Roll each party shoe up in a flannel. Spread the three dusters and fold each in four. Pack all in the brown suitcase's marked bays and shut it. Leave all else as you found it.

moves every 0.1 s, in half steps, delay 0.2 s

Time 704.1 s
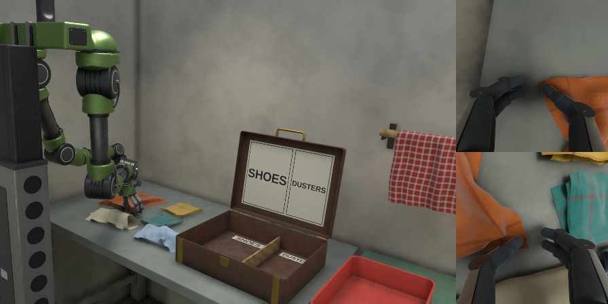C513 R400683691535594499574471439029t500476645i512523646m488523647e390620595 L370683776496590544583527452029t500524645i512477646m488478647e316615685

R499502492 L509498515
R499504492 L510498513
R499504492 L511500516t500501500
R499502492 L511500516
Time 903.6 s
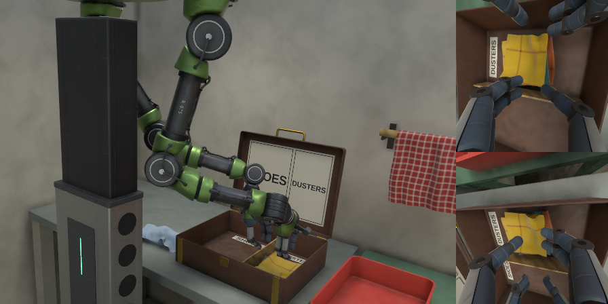C513 R558655553516595525445530422028t500477645i512522647m488522647e458578524 L538654567536593510444530423029t500523646i512477647m488478646e446569584

L490492510499494502500t500506500i500494500m500494500
L481488521496488505500t500515500i500486500m500486500
L476484532496482505500t500522500i500478500m500478500
L472482536495478506500t500527500i500474500m500474500
L469482537496476505500t500528500i500472500m500472500
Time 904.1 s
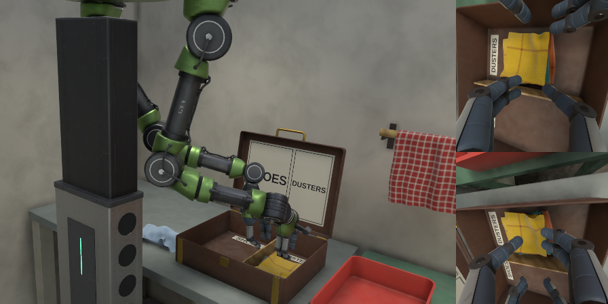C513 R558654553516595525445530422028t500477645i512522647m488522647e458578524 L537654569535593510446529421038t500528646i512473647m488473646e444570585

L467482540495476506500t500526500i500477500m500473500
L464482540495474506500t500517499i500482499
L464482543495472506500
L459484544495470506500
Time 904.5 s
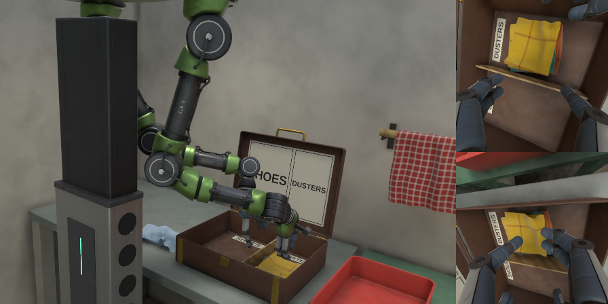C513 R558654553516595525445530422028t500477645i512522647m488522647e458578524 L532651575530595512457525414101t500560646i512442647m488442647e438573587

L457484545495468506500
L453486547495468506500
L452488549495466506500
R500500503 L449490549495464506500
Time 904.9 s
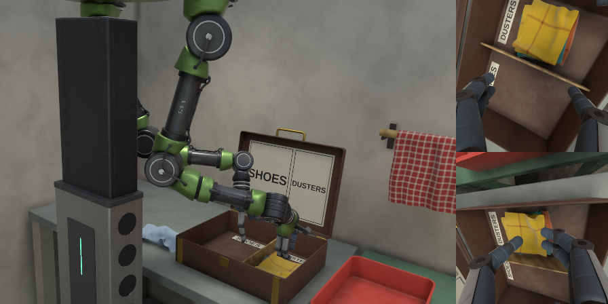C513 R558654553516595525445530422028t500477645i512522647m488522647e458579524 L525648583524596514471521406119t500569645i512433646m488432647e432576590

R502502507 L447490552494462508500
R505504514 L444490553492462507500
R508506519 L443490554492460507500
R510508523 L442490556492460507500
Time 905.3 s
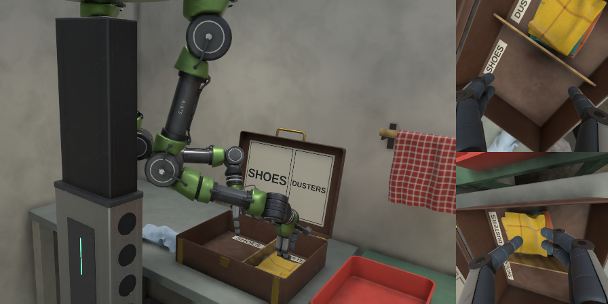C513 R559655553516595525445530422028t500477645i512522647m488522647e458579523 L517646592517597515491516402120t500569645i512433646m488432647e424579592

R510508523 L440492558491458508500
R510508523 L438492558491458505500
R510508523502500501500 L435494558491458505500
R511508521 L433494557492458504500
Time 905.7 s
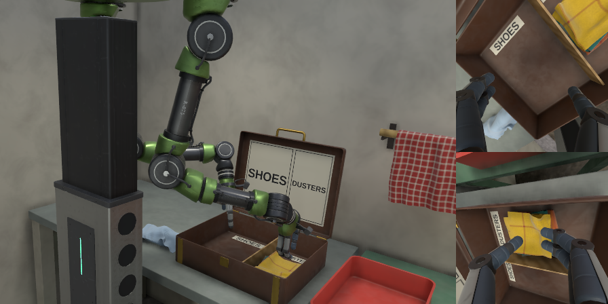C513 R561656557516595525445530422028t500477645i512522647m488522647e461579522 L507645602509599513515511402120t500569645i512433646m488432647e415581593

R511506521 L430496557492458504500
R510508523 L429496556493458502500
R510508523 L427498555496458502500
R510510523 L426498554496460502500
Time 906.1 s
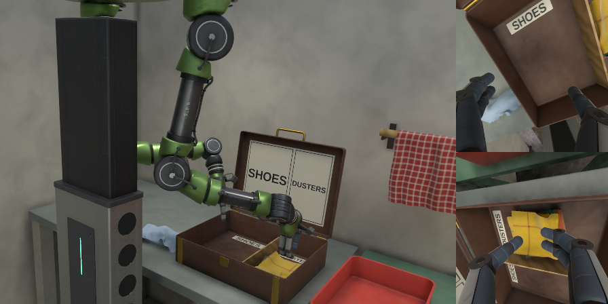C513 R563658561516595525444530422028t500477645i512522647m488522647e464580521 L496644612504600509539506408120t500569645i512433646m488432647e406582592

R511512521 L424498553496460502500
R510512520 L424498553496462502500
R511514519500502500500 L421500553497462500500
R509516517 L421500553497464500500
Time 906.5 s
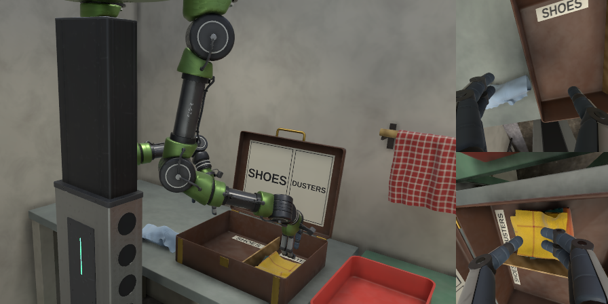C513 R565660565516595525445530422028t500477645i512522647m488522647e467581520 L483644622501600505560504420120t500569645i512433646m488432647e397583589

R509518517 L420500552497464500500
R508520516 L419500549497466500500
R507520513 L419498549497466500500
R506522512 L419500549497466500500
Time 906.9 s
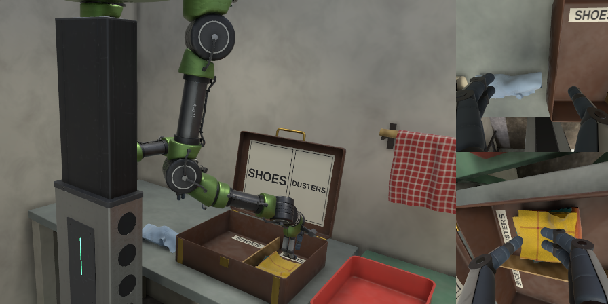C513 R567663568516595525444530423028t500477645i512522647m488522647e471582520 L469644631500600503576502436120t500569645i512433646m488432647e391583584

R504524511 L421500550497464500500
R505524509 L419500549500464500500
R504524508 L419498549500464500500
R504524508 L421498547500464500500
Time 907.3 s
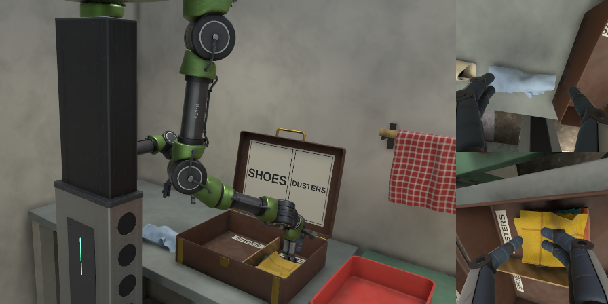C513 R568667571516595525444530423028t500477645i512522647m488522647e475582521 L456644640500600500588500453120t500569645i512433646m488432647e389582578

R502524507 L421500547499464502500
R504520505 L422500546500462503500
R502516504 L421500543502462501500
R500510503 L423500541502462501500
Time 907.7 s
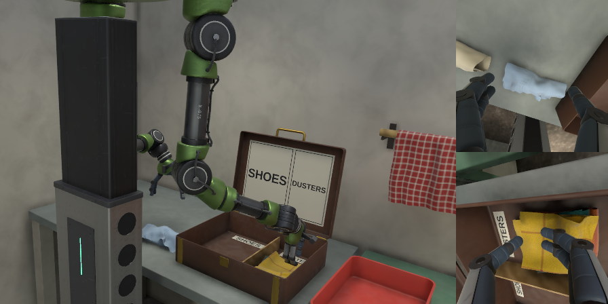C513 R569671572516595525444530423028t500477645i512522647m488522647e478583521 L442644648501600500596499473120t500569645i512433646m488432647e391582574

L422500538502462501500
L422502536502462501500
L422502533500464500500
L423502531500464500500
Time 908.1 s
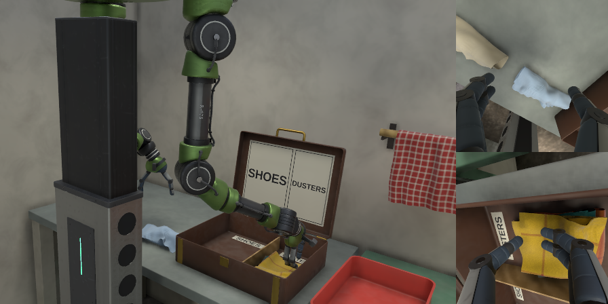C513 R569674573516595525444530423028t500477645i512522647m488522647e480583522 L429644656501600500600499496120t500569645i512433646m488432647e394581572

L424502533499464502500
L426502531500462503500
L427502529500462503500
L429500526502464501500
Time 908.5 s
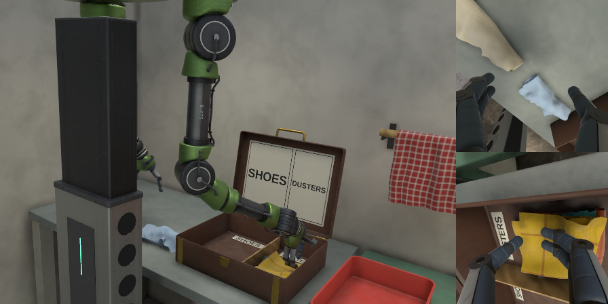C513 R569674573516595525444530423028t500477645i512522647m488522647e480583522 L415644662501600500598499518120t500569645i512433646m488432647e397582573

L430502525502464501500
L433502524502464501500
L437502522500464500500
L438502521500466500500
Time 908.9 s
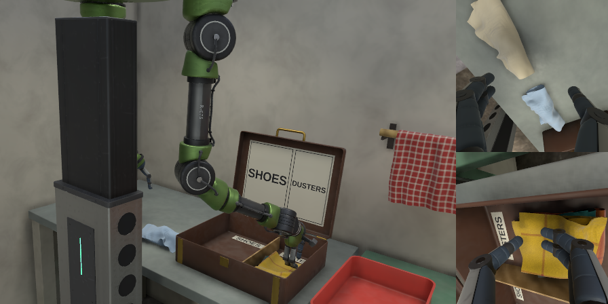C513 R569674573516595525444530423028t500477645i512522647m488522647e480583522 L403645667501600500592499539120t500569645i512433646m488432647e399582575

L441502520500466500500
L443502519500466503500
L447502517500466503500
L449502514502468501500
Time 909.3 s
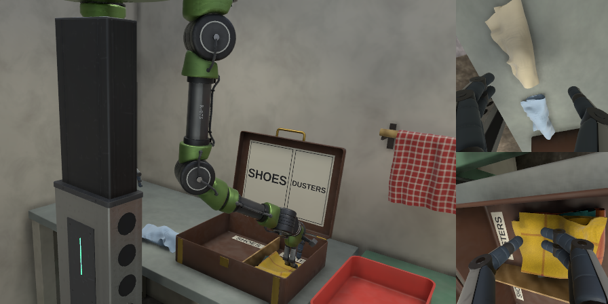C513 R569674573516595525444530423028t500477645i512522647m488522647e480583522 L392645671501600500581499558120t500569645i512433646m488432647e400582578

L452502513500468500500
L455502513500470500500
L459502511500474500500
L472502506500482500500
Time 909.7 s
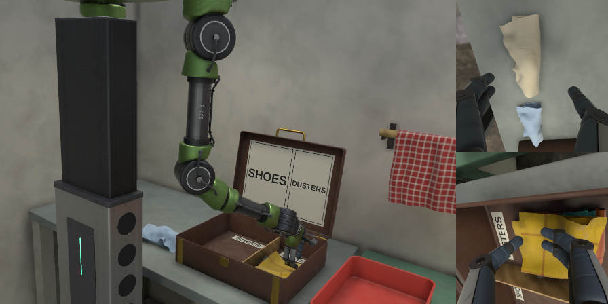C513 R569674573516595525444530423028t500477645i512522647m488522647e480583522 L384646674501600500568500573120t500569645i512433646m488432647e400582580

hold
hold
hold
hold
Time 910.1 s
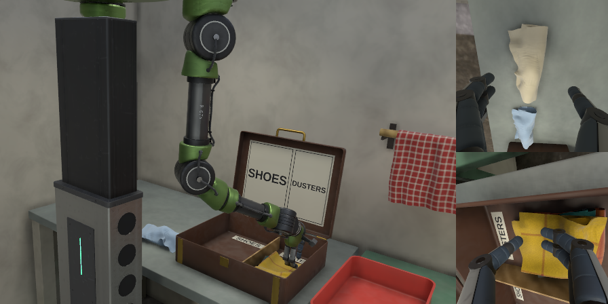C513 R569674573516595525444530423028t500477645i512522647m488522647e480583522 L378646676501600500559500581120t500569645i512433646m488432647e400583582

hold
hold
R501500498 L500498497
L501498496
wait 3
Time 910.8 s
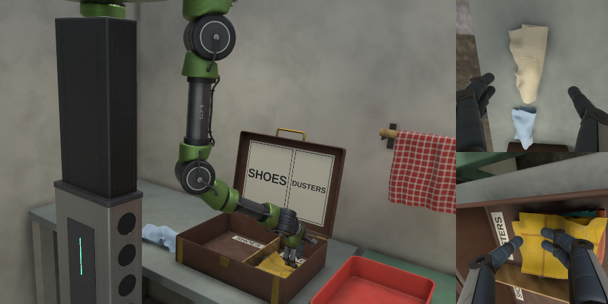C513 R570674573516595525444530423028t500477645i512522647m488522647e480583522 L378646676501600500559500581120t500569645i512433646m488432647e400583582

R498502499
R498504499
R498510496
R498512496
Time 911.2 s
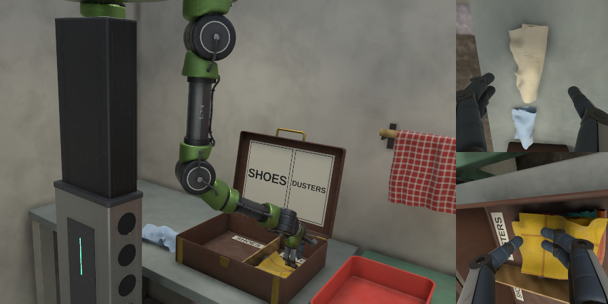C513 R570674573516595525444530423028t500477645i512522647m488522647e480583522 L378646675501600500559500581120t500569645i512433646m488432647e400583581

R498516496
R498516496
R500514497
R498510499
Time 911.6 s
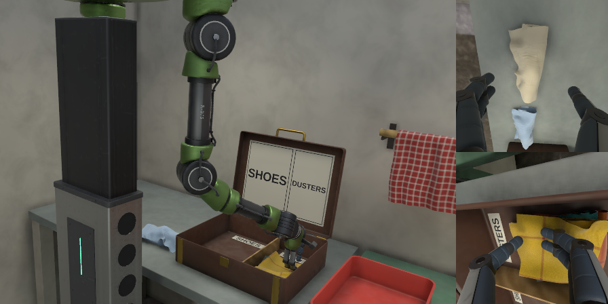C513 R569676573516595525444530423028t500477645i512522647m488522647e481583522 L378646675501600500559500581120t500569645i512433646m488432647e400583581

R498506499
R498502499
L498500499
hold
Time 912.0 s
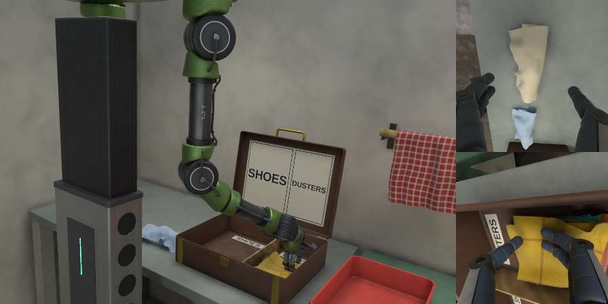C513 R569678573516595525444530423028t500477645i512522647m488522647e482583523 L378646675501600500559500581120t500569645i512433646m488432647e400583581

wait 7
R500502500
R500502503
R502502507
R504500508
R504500508
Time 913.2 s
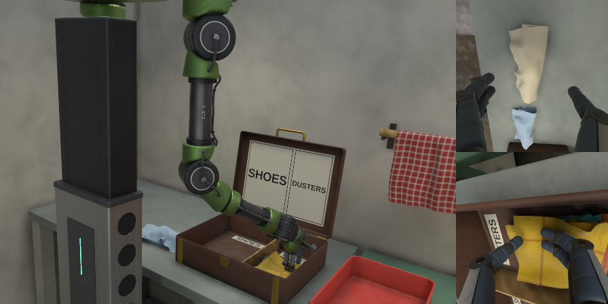C513 R570679573516595525444530423028t500477645i512522647m488522647e483583523 L378646675501600500559500581120t500569645i512433646m488432647e400583582

R504500508i500499500
R503500510
R503500510
R503500510
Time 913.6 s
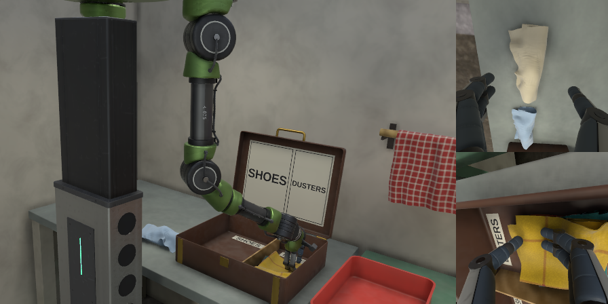C513 R570679575516595525444530423028t500477645i512522647m488522647e484583523 L378646675501600500559500581120t500569645i512433646m488432647e400583582

R503498510
R503498510
hold
Ri500501500
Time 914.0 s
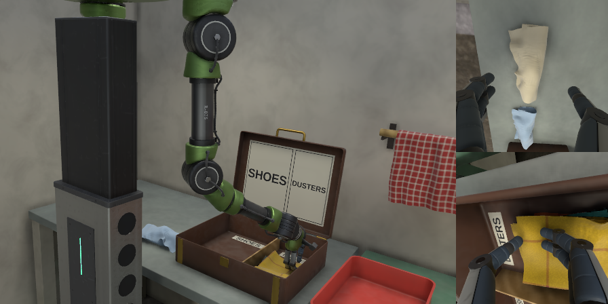C513 R571679577516595525444530423028t500477645i512521647m488522647e485583524 L378646675501600500559500581120t500569645i512433646m488432647e400583582

hold
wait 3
R500488500500498500500t500498500i500502500m500502500
R500476500500496500500t500490500i500512500m500510500
R498464499499496502500t500482500i500521500m500519500
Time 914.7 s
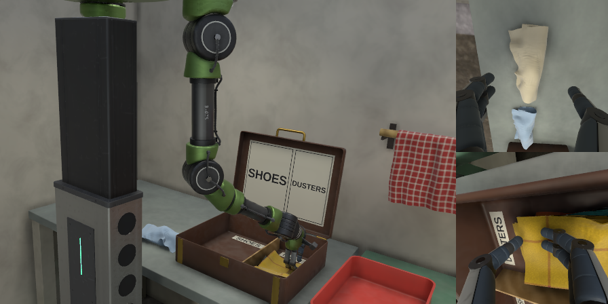C513 R571679577516595525444530423029t500477645i512522647m488522647e486583524 L378646675501600500559500581120t500569645i512433646m488432647e400583582

R495460496499494502500t500475500i500525500m500525500
R494458495499492502500t500473500i500527500m500528500
R494458495499490502500t500474500i500527499m500529499
R494456498499488502500t500478499i500520499m500522499
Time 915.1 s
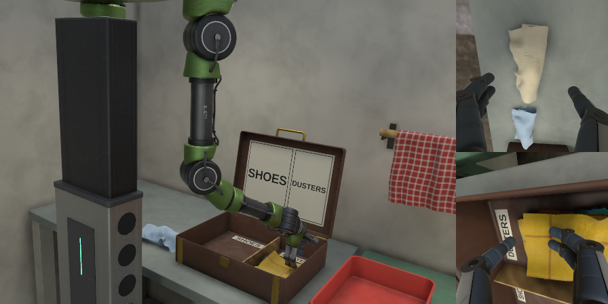C513 R571674578515596525446529421060t500461646i512539647m488537647e483583523 L378646675501600500559500581120t500569645i512433646m488432647e400583582

R490456500496486502500i500513499
R483454502496482502500t500493500
R478452503495476504500
R471450505495470504500
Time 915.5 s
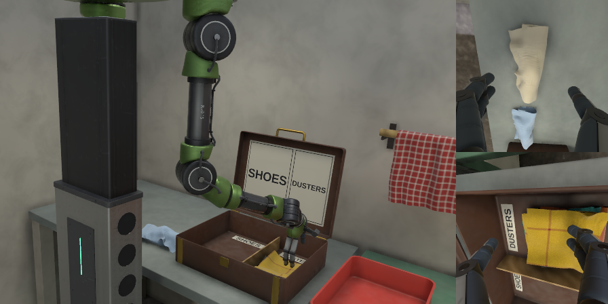C513 R570667577512596525451528417116t500433645i512566646m488566647e480583522 L378646675501600500559500581120t500569645i512433646m488432647e400583582

R465450509492466504500
R459452511492464504500
R455456513492462504500
R452462513493460502500
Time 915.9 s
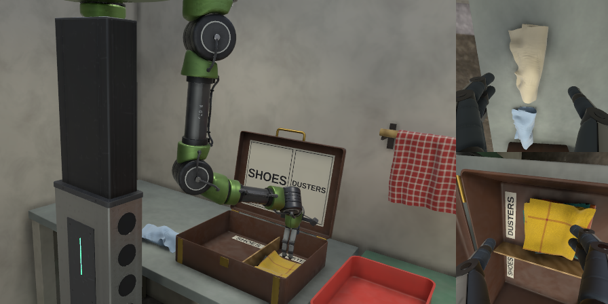C513 R565658578507597523465524410120t500431646i512568646m488567646e478583521 L378646675501600500559500581120t500569645i512433646m488432647e400583582

R452470516492460501500
R451476518492462501500
R448480521492462501500
R444480523492462501500
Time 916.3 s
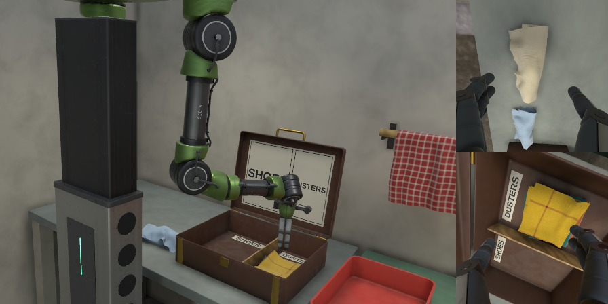C513 R557651581501598518486518403120t500431646i512568646m488567646e477582520 L378646675501600500559500581120t500569645i512433646m488432647e400583582

R442482526493460499500
R438482528491460498500
R434484530491460498500
R433486531492460497500
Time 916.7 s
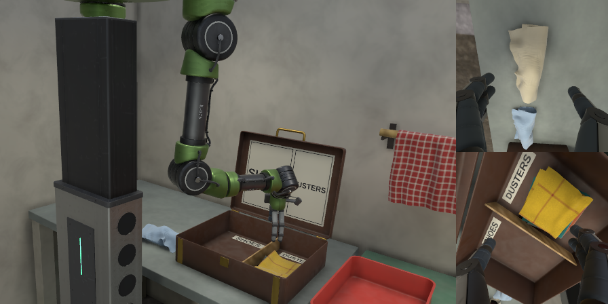C513 R548648585498599513509513401120t500431646i512568646m488567646e477582519 L378646675501600500559500581120t500569645i512433646m488432647e400583582

R432488533494458498500
R430488535495458496500
R429490533494458498500
R429492533495458496500
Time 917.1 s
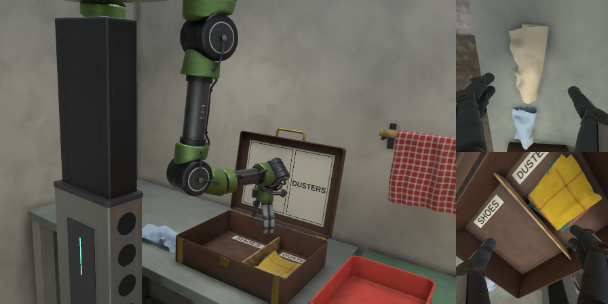C513 R537646590497600507533507406120t500431646i512568646m488567646e477582517 L378646675501600500559500581120t500569645i512433646m488432647e400583582

R430494532497456498500
R430494532498456499500
R430496529498456499500
R430498529500456500500
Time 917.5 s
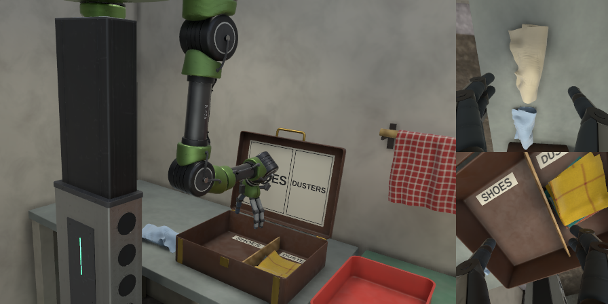C513 R524644597499600503556503417120t500431646i512568646m488567646e479582515 L378646675501600500559500581120t500569645i512433646m488432647e400583582

R430498529500456500500
R431498530500456500500
R431496530498456499500
R431498527498456499500
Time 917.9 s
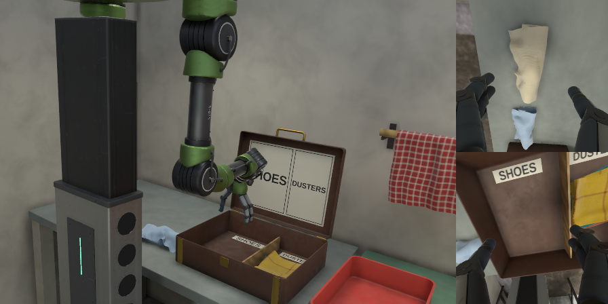C513 R512644602499600502576502435120t500431646i512568646m488567646e481582516 L378646675501600500559500581120t500569645i512433646m488432647e400583582

R431498527500456500500
R431498527500456500500
R431498527500456500500
R432496526500456500500
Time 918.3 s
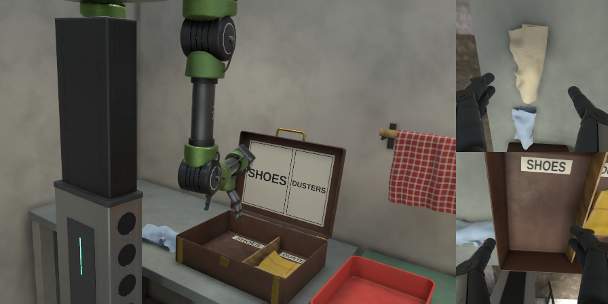C513 R500644607500600501591500458120t500431646i512568646m488567646e484583519 L378646675501600500559500581120t500569645i512433646m488432647e400583582

R432498526500456500500
R433498524500456500500
R433498524500456500500
R436498524500458503500
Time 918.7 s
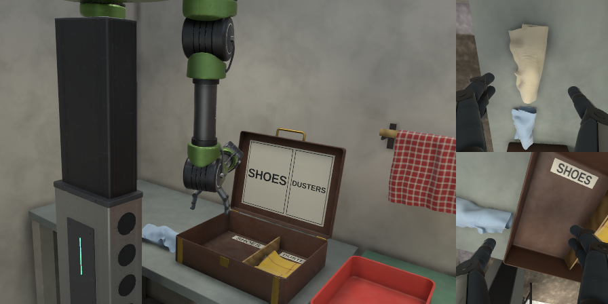C513 R488644612500600500599500483120t500431646i512568646m488567646e486583525 L378647675501600500559500581120t500569645i512433646m488432647e400583582

R437498522500458503500
R438500521500458503500
R438500521500458500500
R440502519500460500500
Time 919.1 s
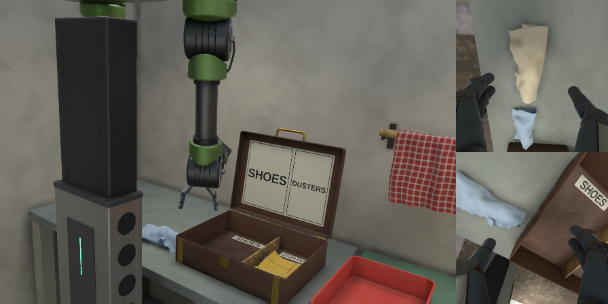C513 R477644617500600500600500509120t500431646i512568646m488567646e487583532 L378647675501600500559500581120t500569645i512433646m488432647e400583582

R443500519500460500500
R444502517500462500500
R445502516500462500500
R447502517500464500500
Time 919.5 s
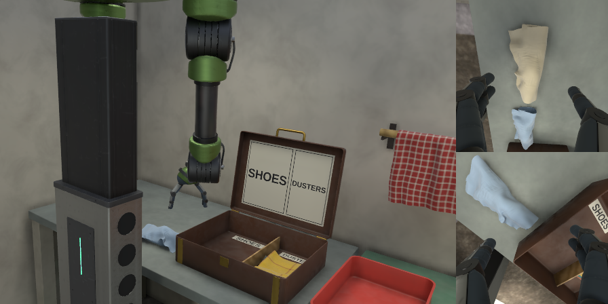C513 R467644621500600500594500533120t500431646i512568646m488567646e486582540 L378647675501600500559500581120t500569645i512433646m488432647e400583582

R448502515502464501500
R451502515502466501500
R453502512500466500500
R456502511500468500500
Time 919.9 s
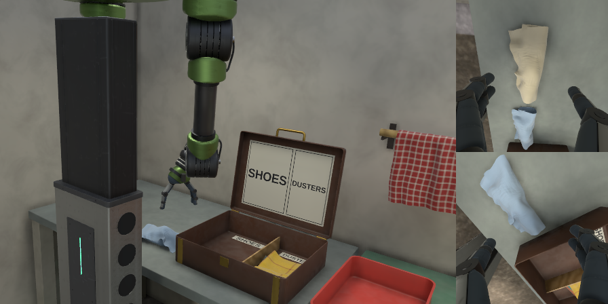C513 R457644624500600500585499553120t500431646i512568646m488567646e483580548 L378647676501600500559500581120t500569645i512433646m488432647e400583582

R457504510499470502500
R460502509499472502500
R461502511500474500500
R465502509500476500500
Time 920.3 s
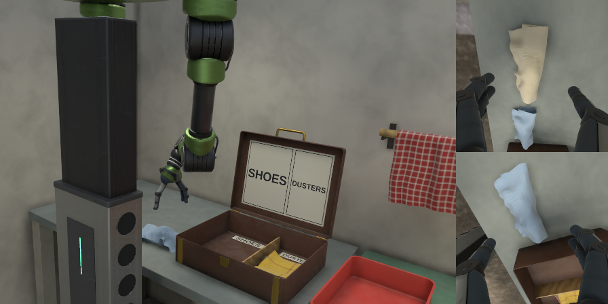C513 R449645626500600500572500569120t500431646i512568646m488567646e480578555 L378647676501600500559500581120t500569645i512433646m488432647e400583582

R467502507500478500500
R478500503502484501500
hold
hold
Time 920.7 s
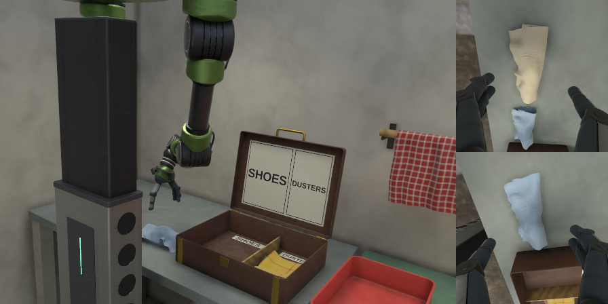C513 R443646628500600500561500579120t500431646i512568646m488567646e476575560 L378647676501600500559500581120t500569645i512433646m488432647e400583581

R502498497500500500500
hold
R501500498
R500510497e499508502 L501508498e500510500
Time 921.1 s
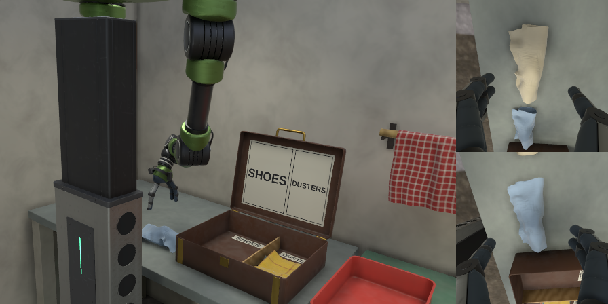C513 R441646629500600500558500581120t500431646i512568646m488567646e475575561 L378647675501600500559500581120t500569645i512433646m488432647e400583581

R500526497e499526502 L501524498e500526500
R500544497e499542502 L500544497e500542500
R500556497e500550503 L500556497e500550500
R501560498e499550504 L500560497e499552502
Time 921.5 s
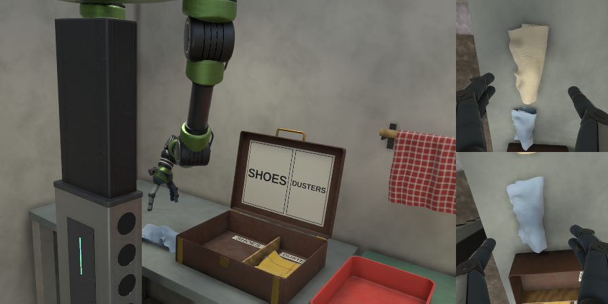C513 R441648629500600500558500581120t500431646i512568646m488567646e475576561 L378648676501600500559500581120t500569645i512433646m488432647e400584581

R501556498e500550503 L501556498e500552500
R500546497e500552500 L501546498e500552500
R500530497e501546498 L501530498e501546498
hold
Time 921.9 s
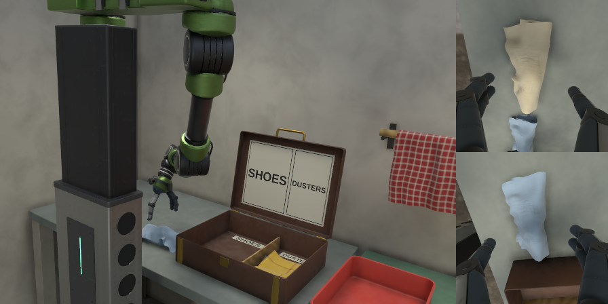C513 R441658629500600500558500581120t500431646i512568646m488567646e475585562 L378659675501600500559500581120t500569645i512433646m488432647e400593582

hold
hold
hold
L500500497
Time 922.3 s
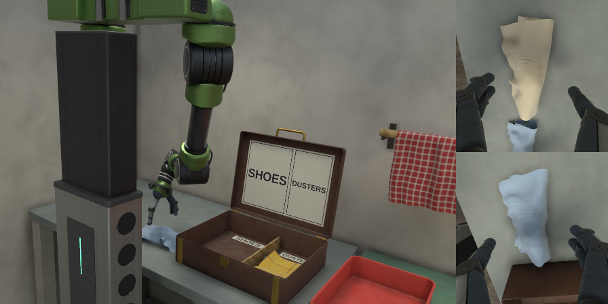C513 R441662629500600500558500581120t500431646i512568646m488567646e475591561 L378662676501600500559500581120t500569645i512433646m488432647e400599581

hold
R500504497 L500502497
R500510497 L501508496
R501518498 L502516494
R501526498 L502526494502500501500
R502534497 L502532494
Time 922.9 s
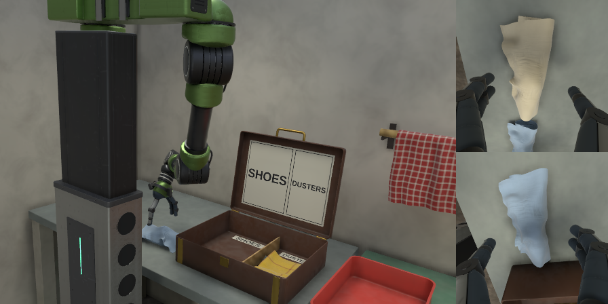C513 R441663629500600500558500581120t500431646i512568646m488567646e475590561 L378663676501600500559500581120t500569645i512433646m488432647e400599582

R502538497 L502536494
R502538497 L502536494
R501538498 L502536494
R500538497500502500500 L502536494
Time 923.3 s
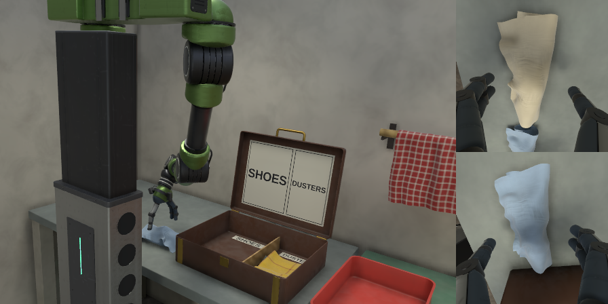C513 R441668629500600500558500581120t500431646i512568646m488567646e475590563 L379668675500600500559500581120t500569645i512433646m488432647e400598581

R500538497 L501536496
R501538496 L501538496
R502538497 L500538497
R502534497 L501532498
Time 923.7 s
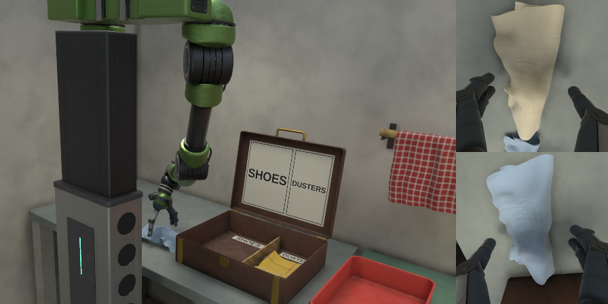C513 R441675629500600500559500581120t500431646i512568646m488567646e474588566 L379675674500600500559500581120t500569645i512433646m488432647e400599582

R501526498 L501526498
R500518497 L501516498
L500508497
R500502497
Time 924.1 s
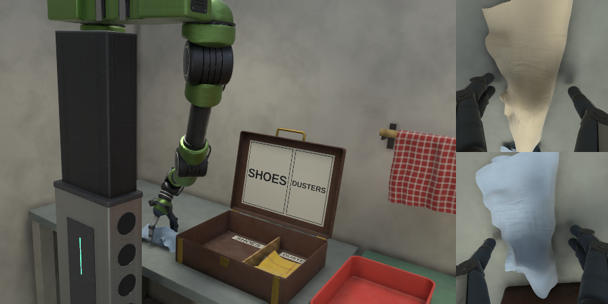C513 R442681629500600500559500581120t500431646i512568646m488567646e473587569 L379681674500600500559500581120t500569645i512433646m488432647e399599583

hold
hold
hold
R501488498t500508500i500491500m500491500 L501488498t500491500i500509500m500508500
R501480498t500511500i500487500m500488500 L502480497t500487500i500512500m500512500
